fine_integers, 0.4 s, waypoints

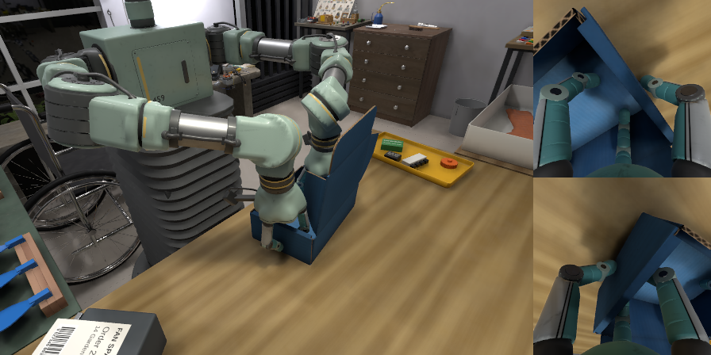R 587 -69 27, -3 10 -99, -15 98 10, 3, tips 0 -16 144, 5 4 140, -5 4 140. L 561 109 22, -1 13 -99, -10 99 13, 61, tips 0 36 146, 35 -21 147, -35 -16 148. Base. Camera 907 -396 485, -62 56 -56, 69 72 -5
58731,-6944,2661,2389,-31107,-1606,279,0,-1587,14418,505,357,13997,-480,381,14034,56079,10898,2161,1516,-31296,-2069,6058,0,3558,14604,3490,-2059,14687,-3524,-1614,14757,0,0,0

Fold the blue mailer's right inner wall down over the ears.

60020,-7065,2726,2525,-31097,-1623,2313,0,964,12869,-1996,-1099,11732,2224,-1523,10932,56827,10937,1747,1616,-31291,-2218,5621,0,3470,14546,3058,-1910,14708,-3205,-1978,14656,5,12,3
